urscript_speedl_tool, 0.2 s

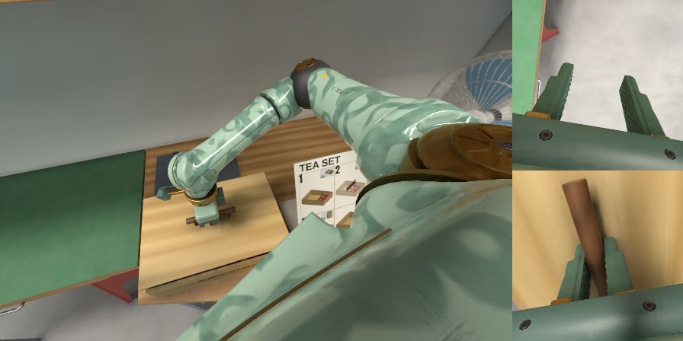R -120 516 238, 0 100 -1, -28 1 96, 15. L -417 375 -14, -1 100 0, 35 0 -94, 49. Base. Head -42 52. Camera 637, 0 79 61, 100 0 0

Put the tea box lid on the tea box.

speedl(in_tool([-0.008, -0.010, 0.002, 0.00, 0.00, 0.00]), a=5) # right
rq_move(255) # right
speedl(in_tool([0.000, 0.000, 0.000, 0.00, 0.00, 0.00]), a=5) # left
rq_move(142) # left
set_base([0.000, 0.000, 0.00])
set_head([0.00, 0.00])
